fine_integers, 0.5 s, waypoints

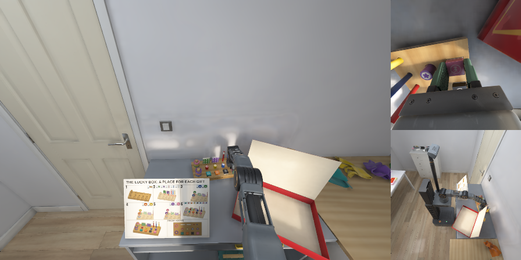R 689 -110 50, 4 -18 -98, -99 -17 -1, 35. Base. Camera 29 167 808, 85 1 -53, 1 -100 0
68940,-11032,5045,23118,-19474,2166,3456,0,0,0

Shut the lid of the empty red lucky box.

68953,-11033,7057,23116,-19474,2169,3902,14,-3,0
